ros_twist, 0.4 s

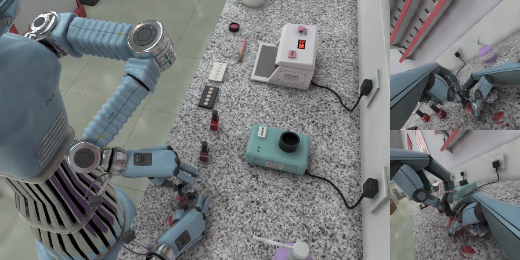R 513 -60 29, -56 64 -52, 72 69 7, 26, tips 16 68 126, 26 110 128, 7 111 128, -10 64 58, -22 63 51. L 511 -56 97, 22 9 -97, -90 -36 -24, 8, tips 16 -75 125, 26 -98 128, 7 -99 127, -9 -63 58, -21 -63 51. Camera 668 -420 815, -19 59 -78, 96 28 -2

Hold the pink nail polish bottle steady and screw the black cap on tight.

right_twist: {linear: {x: 0.000, y: 0.000, z: 0.000}, angular: {x: 0.00, y: 0.00, z: 0.00}}
right_gripper: {position: 0.011}
right_thumb: {thumb_x: 0.000, thumb_y: 0.000, thumb_z: 0.000}
right_index: {index_x: 0.000, index_y: 0.000, index_z: 0.000}
right_middle: {middle_x: 0.000, middle_y: 0.000, middle_z: 0.000}
right_ring: {ring_x: 0.000, ring_y: 0.000, ring_z: 0.000}
right_little: {little_x: 0.000, little_y: 0.000, little_z: 0.000}
left_twist: {linear: {x: 0.000, y: -0.001, z: -0.026}, angular: {x: 0.01, y: -0.03, z: 0.00}}
left_gripper: {position: 0.000}
left_thumb: {thumb_x: -0.002, thumb_y: 0.000, thumb_z: 0.003}
left_index: {index_x: 0.000, index_y: 0.000, index_z: 0.000}
left_middle: {middle_x: 0.000, middle_y: 0.000, middle_z: 0.000}
left_ring: {ring_x: -0.002, ring_y: -0.003, ring_z: -0.002}
left_little: {little_x: 0.000, little_y: 0.000, little_z: 0.000}
